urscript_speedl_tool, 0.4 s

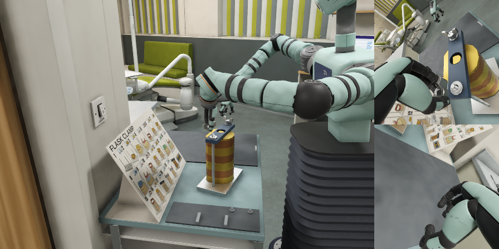R 192 515 1486, 0 100 0, -82 0 -57, 21, tips 13 16 91, 14 63 91, 6 36 63. L 66 367 950, 0 100 0, 8 0 -100, 14, tips 12 -26 104, 17 -53 105, 4 -53 106. Base. Camera 1396, -1 35 94, 100 4 0

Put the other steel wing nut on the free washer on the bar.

speedl(in_tool([-0.001, -0.001, 0.000, 0.00, 0.00, 0.00]), a=5) # right
rq_move(186) # right
set_thumb([0.000, 0.000, 0.000]) # right
set_index([0.000, 0.000, 0.000]) # right
set_middle([0.000, 0.000, 0.000]) # right
speedl(in_tool([0.029, -0.039, 0.034, 0.01, -0.01, 0.05]), a=5) # left
rq_move(254) # left
set_thumb([0.000, 0.000, 0.000]) # left
set_index([0.000, 0.000, 0.000]) # left
set_middle([0.000, 0.000, 0.000]) # left
set_base([0.000, 0.000, 0.000])
